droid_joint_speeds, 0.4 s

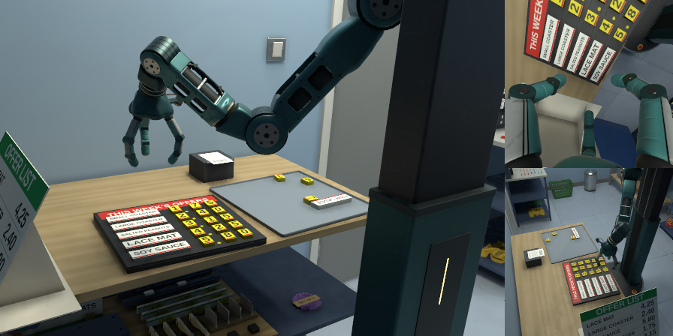R joints -59 32 99 -38 -107 -132, 370 368 1023, 0 3 -100, -99 13 0, 80, tips 0 -48 153, 42 24 152, -42 24 153. Torso joints 747. Base. Camera -674 781 1377, 79 -52 -32, -54 -84 5

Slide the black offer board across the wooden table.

[0.15, -0.24, 0.11, 0.14, 0.06, 1.07, 0.46, 0.000, 0.000, 0.000, 0.000, 0.000, 0.000, 0.000, 0.000, 0.000, 0.000, 0.000, 0.000, 0.000]
